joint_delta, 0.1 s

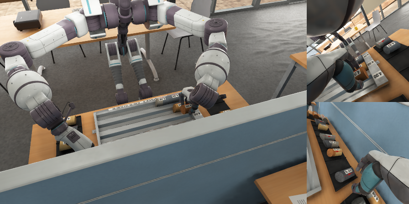R joints 121 57 -91 81 101 -46 -17, 893 -353 96, 7 6 -100, 81 58 10, 49, tips 22 23 153, 30 92 155, 6 92 154. L joints 127 26 -101 66 125 -115 -137, 758 161 95, -10 -1 -99, 99 0 -10, 41, tips 21 -28 153, 30 -88 155, 5 -89 154. Torso joints 340. Base. Camera 1406 -232 873, -67 21 -71, 31 95 -1

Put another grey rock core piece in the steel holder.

R532495447476362539723501t500500500i500500500m500500500 L500500500500500499501485t502471492i500520495m500509497 B500500500
